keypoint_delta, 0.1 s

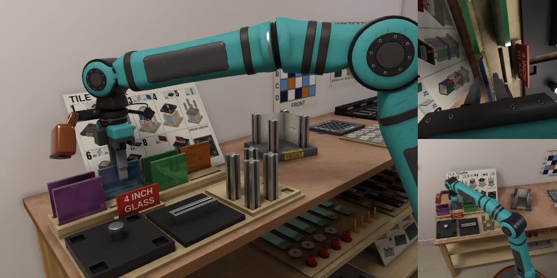R -227 280 752, 0 100 0, 61 0 -79, 26. Base. Camera 371, -1 27 96, 100 5 0

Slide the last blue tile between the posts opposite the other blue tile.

R500503500 B500500500
